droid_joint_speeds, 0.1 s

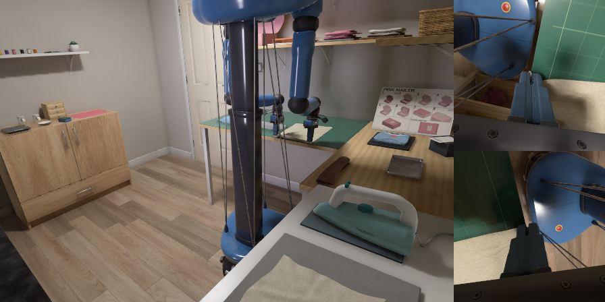R joints -10 -17 103 1 -95 -80, 294 -175 827, -14 0 -99, -99 0 14, 2. L joints -31 -10 98 4 -95 -59, 295 65 828, -14 0 -99, 99 -1 -14, 2. Torso joints 797. Base. Camera -1204 -821 1380, 70 62 -36, 65 -76 -6

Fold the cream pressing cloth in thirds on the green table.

[0.00, -0.02, 0.20, 0.00, -0.18, 0.00, 1.00, -0.01, -0.02, 0.20, 0.00, -0.18, 0.02, 1.00, -0.060, 0.000, 0.000, 0.00]
